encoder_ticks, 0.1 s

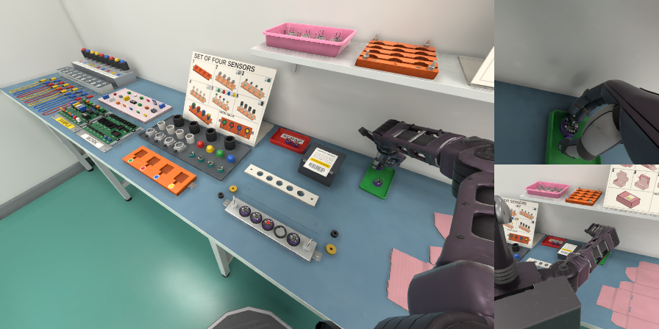R joints 93 63 -122 58 66 -59 90, 495 -591 24, 0 0 -100, 18 -98 0, 33, tips 13 17 105, 20 63 106, 5 62 105, -8 33 55, -18 33 50. Torso joints 598. Base. Head -12 46. Camera 130 -20 520, 68 -14 -72, -21 -98 0
3100,2769,663,2705,2802,1375,3071,33,13,17,105,20,63,106,5,62,105,-8,33,55,-18,33,50,598,0,0,2048,1912,2572

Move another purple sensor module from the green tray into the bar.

3106,2774,662,2727,2792,1365,3086,31,13,17,105,19,61,106,5,62,106,-8,33,55,-18,33,50,598,0,0,2048,1912,2572
